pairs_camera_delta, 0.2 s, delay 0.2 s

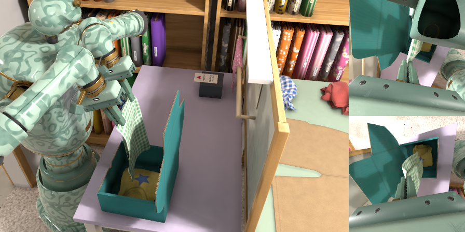R -153 15 862, 39 69 61, -91 19 37, 3. L -137 -56 935, 37 78 51, -91 20 36, 4. Base. Camera 944, 0 -75 -66

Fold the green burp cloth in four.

R: position x=-2 y=+5 z=-4 rotation rx=+0.7 ry=+2.3 rz=+0.8 grip=+2 | L: position x=+0 y=+5 z=-4 rotation rx=+0.9 ry=+2.3 rz=+0.9 grip=-3 | base forward=+0 left=+0 turn_left=+0.0
